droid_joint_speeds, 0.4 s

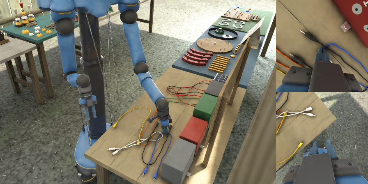R joints 1 -11 131 0 -96 -1, 429 -220 144, 40 0 -91, 0 -100 0, 30. L joints -7 34 49 -10 -80 74, 637 188 14, 7 16 -98, 91 -41 0, 3. Torso joints 773. Base. Camera 1483 -547 1079, -70 43 -57, 50 86 4

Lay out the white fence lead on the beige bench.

[0.00, -0.01, 0.00, 0.00, 0.00, 0.00, 0.68, 0.01, -0.39, 1.10, 0.03, -0.30, -0.06, 1.00, 0.000, 0.000, 0.000, 0.000]
